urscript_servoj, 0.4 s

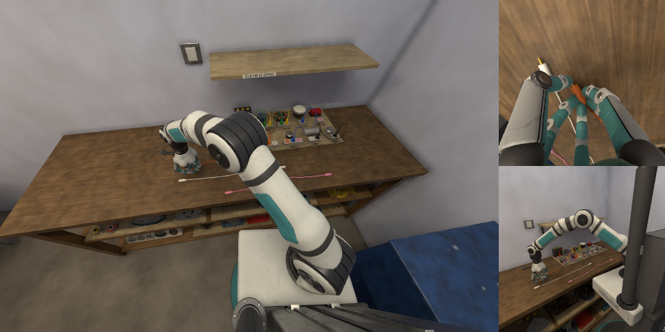R joints -47 45 79 -2 56 110, 497 460 30, 2 -2 -100, 46 -89 3, 29, tips 0 -38 147, 12 -3 149, 9 12 147, -9 12 147, -11 -3 149. Torso joints 587. Base. Camera 15 188 723, 58 -2 -81, -3 -100 0
servoj([-0.8209, 0.7805, 1.3841, -0.0332, 0.9794, 1.9279])
rq_move(208)
set_thumb([0.000, -0.038, 0.147])
set_index([0.012, -0.003, 0.149])
set_middle([0.009, 0.012, 0.147])
set_ring([-0.009, 0.012, 0.147])
set_little([-0.011, -0.003, 0.149])
set_torso([0.587])
set_base([0.000, 0.000, 0.0000])

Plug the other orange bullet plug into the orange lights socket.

servoj([-0.8210, 0.7609, 1.3805, -0.0329, 1.0025, 1.9273])
rq_move(216)
set_thumb([0.000, -0.037, 0.146])
set_index([0.003, -0.003, 0.145])
set_middle([0.005, 0.011, 0.145])
set_ring([-0.006, 0.010, 0.145])
set_little([-0.002, -0.002, 0.145])
